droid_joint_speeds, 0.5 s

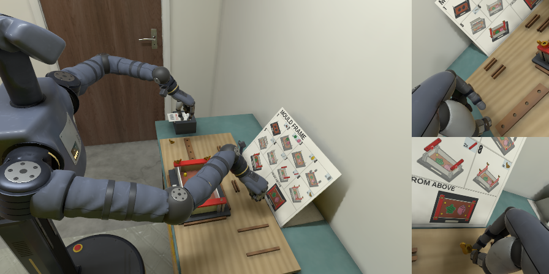R joints 75 10 -88 57 34 -80 92, 719 -114 75, 9 -6 -99, 80 -59 11, 0, tips 15 39 124, 17 51 125, 6 44 66, -9 40 59, -20 37 57. L joints 68 72 -67 117 65 -64 35, 520 295 184, 0 0 -100, -98 22 0, 4, tips 15 -33 124, 16 -61 126, 6 -43 74, -10 -40 66, -21 -39 59. Torso joints 708. Base. Camera 328 -667 847, 23 75 -62, 97 -24 7

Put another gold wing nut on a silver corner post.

[0.07, 0.64, 0.00, 1.08, 0.08, 0.22, -0.46, 1.00, 0.000, 0.000, 0.000, 0.000, 0.000, 0.000, 0.000, 0.000, 0.000, 0.000, 0.000, 0.000, 0.000, 0.000, 0.000, 0.00, 0.00, 0.00, 0.00, 0.00, 0.00, 0.00, 0.96, 0.000, 0.000, 0.000, 0.000, 0.000, 0.000, 0.000, 0.000, 0.000, 0.000, 0.000, 0.000, 0.000, 0.000, 0.000, 0.001, 0.000, 0.000, 0.000]
